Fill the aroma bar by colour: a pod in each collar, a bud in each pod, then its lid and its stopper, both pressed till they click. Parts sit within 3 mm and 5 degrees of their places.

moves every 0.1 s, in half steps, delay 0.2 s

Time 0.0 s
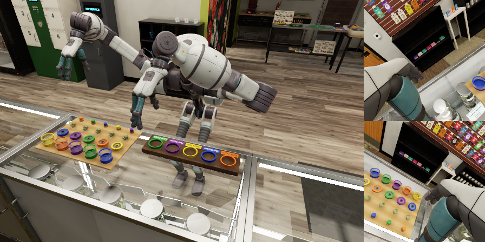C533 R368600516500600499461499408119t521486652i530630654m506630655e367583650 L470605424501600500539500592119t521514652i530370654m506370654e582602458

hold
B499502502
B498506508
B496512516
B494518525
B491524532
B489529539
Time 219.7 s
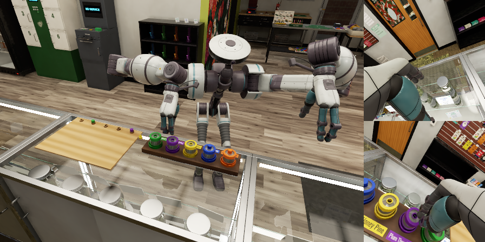C533 R489639449499600496468496405000t521551653i534564655m509564654e411603552 L617605412500600500499500600119t521514652i530370654m506370654e693605504

Rt500470504i499537504m498484470
Rt497454503i492551501m499488452
Rt502456499i489546496m500497454
Rt502468496i492530494m502505470
Rt501478495i493515495
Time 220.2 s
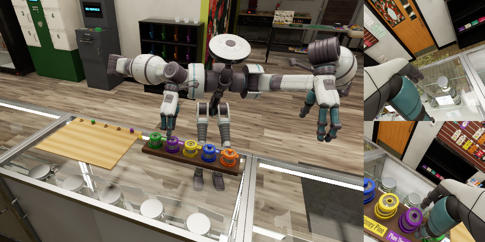C533 R489639449499600496468496405042t520516657i531607659m507549614e411603552 L617604412500600500499500600119t521514652i530370654m506370654e693605504

Rm501502495
Ri497503499m500501498
Rt500497499
hold
hold
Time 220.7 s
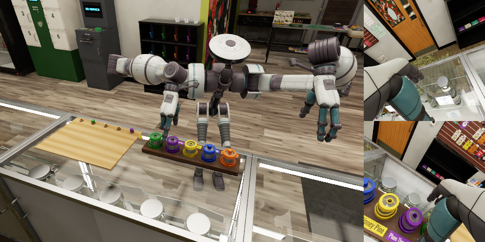C533 R489639449499600496468496405085t521487652i521630653m508554593e411603552 L617604412500600500499500600119t521514652i530370654m506370654e693605504

R487498507t500508501i500497501
R471496517502500501500t500512502i500494502
R452498530504500509500t500514501i500491502
R437502538507500517500t500512500i500489501
R423506547512500526500t500511500i500489500
R412512552515502532500t500510500i500490500
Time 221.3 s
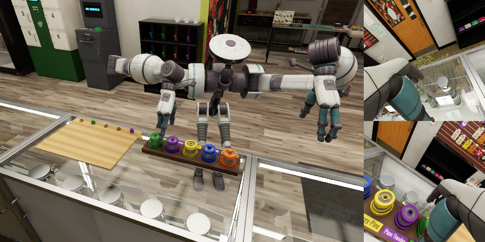C533 R484639452497600497468496405071t522497653i522624655m508554593e409606556 L617605412500600500499500600119t521514652i530370654m506370654e693605504

R409522553516502535500t500511500i500490500
R412532552517502533500t500511500i500490500
R427540544516502530500t500511500i500490500e484540523
R443546534513502524500t500510500i500490500
R462542523508500515500t500508500i500489500
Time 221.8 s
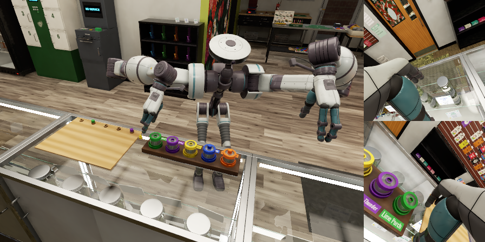C533 R462643465472596508468498405046t522514653i522606655m508554593e404613566 L617605412500600500499500600119t521514652i530370654m506370654e693605504

R471530517t500508500i501489500
R486516511t500507500i501489500
R494506504t500501499i500496499m500500499
Rt500498500i500499500m501500500
Rt500501500i500498500m501500500
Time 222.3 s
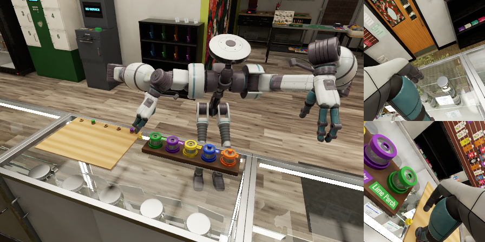C533 R451651471462591513468500405027t522526653i522592655m508554593e401622571 L617605412500600500499500600119t521514652i530370654m506370654e693605504

Rt500501500i500498500m500500501
Rt500505499i500494499m499500498
R500506500t500502500i500498500m499500500
R502516501t500504500i501496500
R504528500i500498501
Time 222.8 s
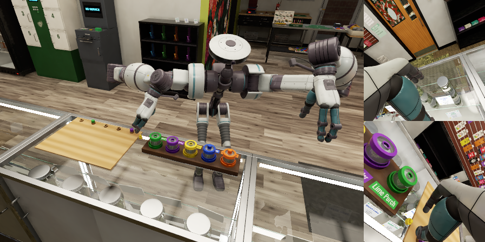C533 R451652471461591513468500405022t522528653i522587655m509554593e401622571 L617605412500600500499500600119t521514652i530370654m506370654e693605504

R505538498t500503500
R503540499i500497500
R500538500t500499500i500499499
R499532502t500501500
R497526501i500501500
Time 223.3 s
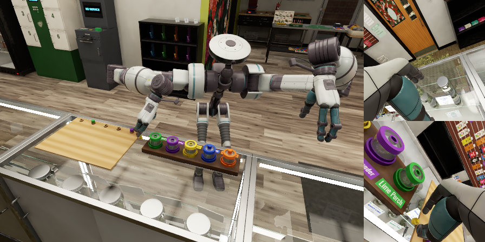C533 R452658471461591513468500405016t522532653i523583655m508554593e401623571 L617605412500600500499500600119t521514652i530370654m506370654e693605504

R497518501
R500512500
R500506500
hold
R500502500
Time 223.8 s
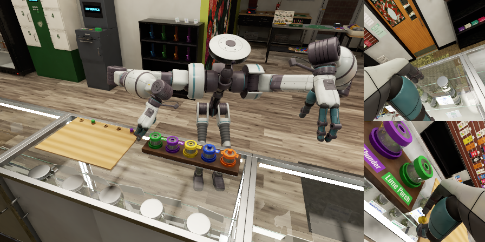C533 R451665471461591513468500405015t522533653i523583655m508554593e400626571 L617604412500600500499500600119t521514652i530370654m506370654e693605504

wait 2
Rt499503500i500497500
Rt499504500i500496500
Ri501495500
Rt500504500i501495500
Rt500503500i501494500
Rt500503500i500494500
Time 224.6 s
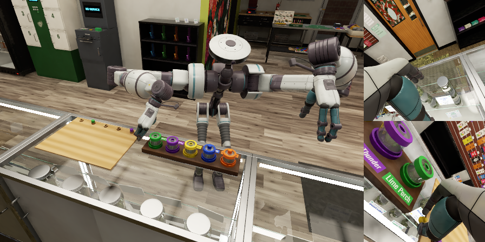C533 R451665471461591513468500405010t521537653i523580655m508554593e400626571 L617605412500600500499500600119t521514652i530370654m506370654e693605504

Rt500503500i501494500
Rt500503500i501493500
Rt500499500i500497499
Rt500503499i501494498m500500499
Rt501507498i502492497m500499496
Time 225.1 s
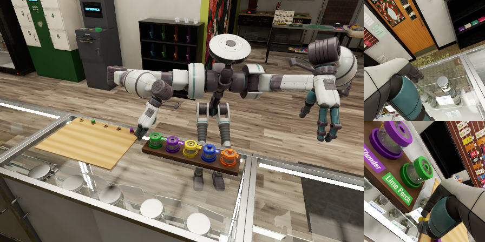C533 R451664471461591513468500405004t521540653i524574656m508554593e400626571 L617604412500600500499500600119t521514652i530370654m506370654e693605504

Ri501493498
Rt501508498i501493498m500500496
Rm501500496
Rm501500496
Rm500500496
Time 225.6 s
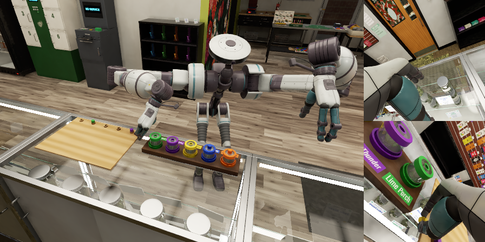C533 R451664471461591513468500405003t521540653i524573655m508554588e400626571 L617604412500600500499500600119t521514652i530370654m506370654e693605504

R500500500m500500496
hold
R500496500m500500496
R500494500t501505499i501495499m500501497
R500488500t501503499i501497499m500501499
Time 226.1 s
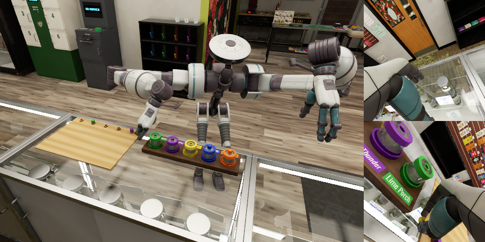C533 R451664471461591513468500405003t521540653i524573655m509554583e400626571 L617605412500600500499500600119t521514652i530370654m506370654e693605504

R500486500m500500502
R500482500i500497499m500500504
R500486500
R498486499
R498484499
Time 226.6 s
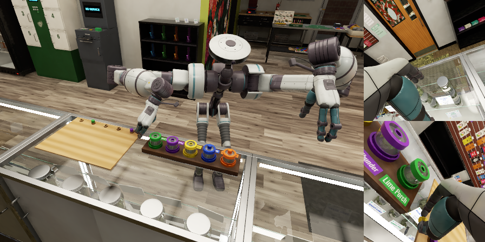C533 R451661471461591513468500405004t522540653i524573655m509555583e400625571 L617604412500600500499500600119t521514652i530370654m506370654e693605504

R498480499
R497478501499500497500
R495476502497500492500
R488472501493500483500
R478472500491500473500
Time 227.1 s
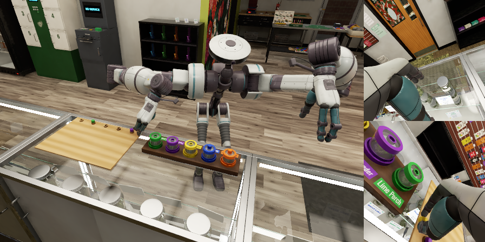C533 R451657471462592513468500405004t522540653i524573655m509555584e401623571 L617605412500600500499500600119t521514652i530370654m506370654e693605504

R467476499489500468500
R461484498488500465500
R457490497487500464500
R454496497487500462500
R453498497487500462500
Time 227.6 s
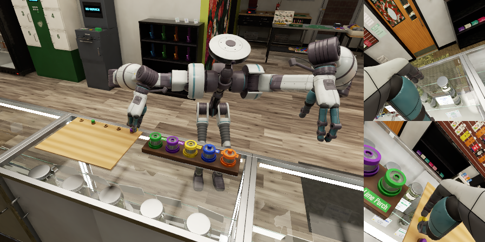C533 R445651471486599505468500405004t522540653i524573655m509555584e398634581 L617604412500600500499500600119t521514652i530370654m506370654e693605504

R453500497487502462500
R453500497485502463500e504562542
R453500497485500463500e505556545
R452502498487500464500e506550537
R453502499487500462500e508550529
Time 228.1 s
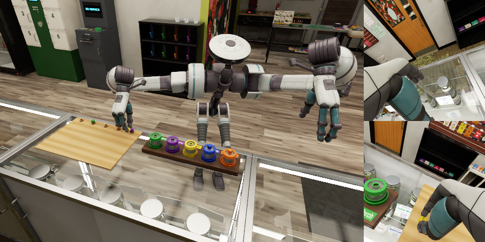C533 R435650469519598494468500405004t522540653i524573655m509555584e398651592 L617605412500600500499500600119t521514652i530370654m506370654e693605504

R454502497487500462500
R455502496487500464500
R455504496487502464500
R454504497487502462500
R454504497487500462500
